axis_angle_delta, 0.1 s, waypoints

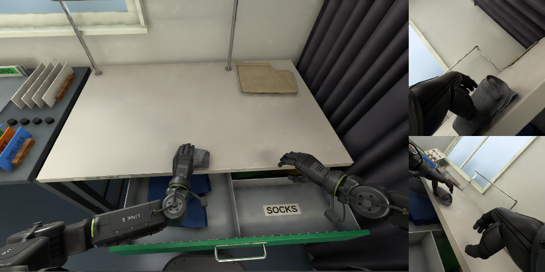R 384 -251 875, 37 30 -88, 69 55 47, 34, tips 13 16 104, 17 63 106, 3 63 105, -10 63 102, -23 64 92. L 463 47 816, 72 -8 -69, -68 7 -73, 60, tips 13 -8 105, 17 -81 105, 3 -81 105, -10 -81 103, -23 -79 90. Base. Head 0 53. Camera 125 -2 1393, 60 0 -80, 0 -100 0

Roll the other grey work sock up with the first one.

right position: 0.1 0.0 0.0; rotation: -0.96 0.00 -0.27 0.4; gripper: 3.4; thumb: 0.0 0.0 0.1; index: 0.0 0.0 0.0; middle: 0.0 0.0 0.1; ring: 0.0 0.0 0.0; little: 0.0 0.0 0.0
left position: 0.0 0.0 -0.3; rotation: 0.20 0.97 -0.12 4.5; gripper: 8.1; thumb: 0.0 3.2 -0.8; index: 0.0 0.0 0.0; middle: 0.0 0.0 0.1; ring: 0.0 0.0 0.0; little: -0.1 -0.3 -0.1
base: 0.0 0.0 0.0
